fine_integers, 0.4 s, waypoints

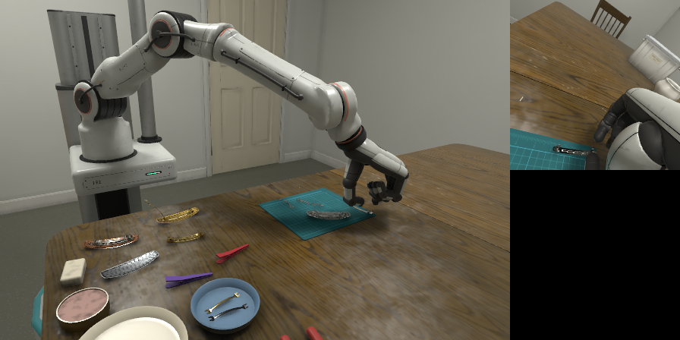R 677 509 22, -3 4 -100, 32 95 3, 9, tips 24 45 155, 25 89 157, 9 62 106, -14 57 94, -30 55 85. Camera 1123 -87 368, -80 48 -35, 51 86 2
67710,50904,2170,-5115,-30673,-563,874,2445,4518,15452,2467,8871,15708,876,6173,10565,-1419,5725,9400,-3014,5538,8467

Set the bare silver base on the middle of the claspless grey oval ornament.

67444,50972,-382,-5010,-30680,-537,865,2444,4492,15508,2440,8871,15708,864,6181,10586,-1426,5727,9317,-3032,5528,8408
